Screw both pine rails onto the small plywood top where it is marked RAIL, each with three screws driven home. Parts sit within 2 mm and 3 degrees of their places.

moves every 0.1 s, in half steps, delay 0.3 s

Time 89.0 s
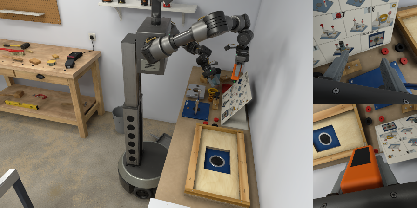C534 R619651552500600500531500595042e566572520 L617713626548571448427500432060e582676725

B496501446
R501498504 L501500504 B496501453
B497501458
B497501463
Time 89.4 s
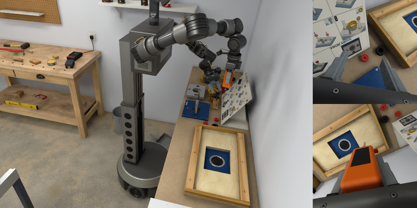C534 R601651529500600500549500587042e543572507 L613713602538571440415500447060e597677706

B497501469
B498501475
L499498503 B499501482
R502498504 B500501488
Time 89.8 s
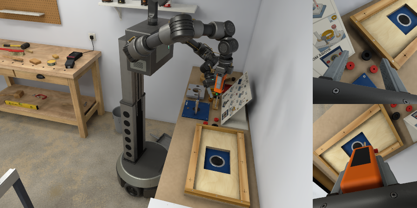C534 R589652518500600500558500581042e527572502 L608713589531571436410500456060e605677693

R504498505
hold
hold
hold
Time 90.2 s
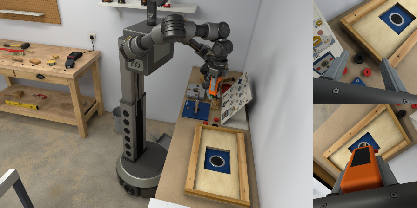C534 R580651511500600500563500577042e520572500 L605712581526571434407500463060e608676687

hold
R477510489 L513498522501494497525 B500500500
R455526478 L530498550502488495500
R428546464 L548496581502482490500
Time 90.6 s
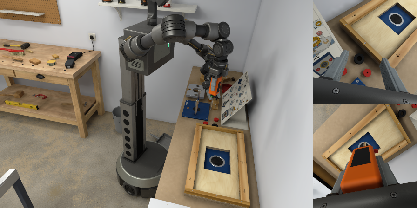C534 R581652512500600500564500577042e520572500 L605713581526571434407500463060e608676686

R411554457 L557496599502478490500
R400562452e420534430 L562496614502472490500
R397564451e416536435 L560498620502470495500
R397564451e415540442 L555502622500470500500
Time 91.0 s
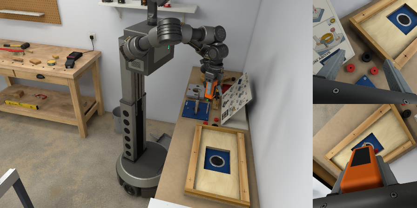C534 R573657508500600500564500577042e514575493 L610712589533570437410503457080e607675694

R396566449e410546445 L554502625498468505500
R398566448e409548452 L549504625497468508500
R398564448e408550459 L547504624497468513500
R399564450e407550466 L547508629498466514500
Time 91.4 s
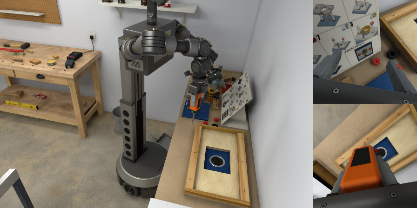C534 R553670498500600500564500577042e497582479 L623712613547570446420507440085e602668716

R407558453 L547508629500466513500
R426546463 L548506626501466511500
R446534473 L551506629502464508500
R473516487 L551506629502464508500
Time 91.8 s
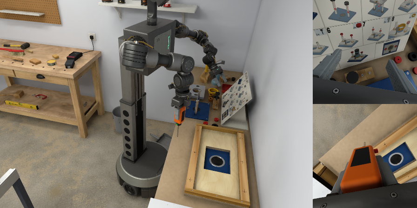C534 R533684487500600500564500577042e478593471 L632713638553573456436500423085e595654735

R489504496 L554504630504462507500
L555500627504460507500
L556500629505456506500
L555498627507454505500
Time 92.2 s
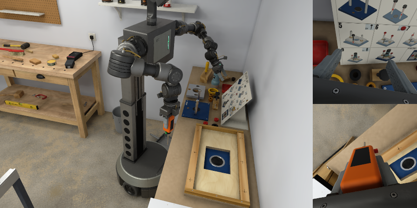C534 R521692481500600500564500577042e466600468 L642714664557577470456497410085e590639745

L555498627507452505500
L552502626505452506500
L550512627505452506500
L546528627504452504500
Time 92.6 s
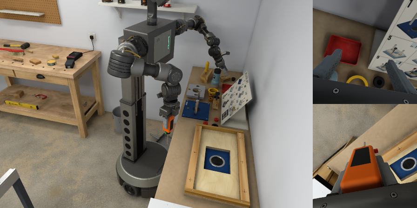C534 R521691481500600500564500577042e466600468 L652714686559580486480498402085e587630749

L539544622503456505500
L532560616499462507500
L527570607496468506500
R500498500 L522578601496474504500
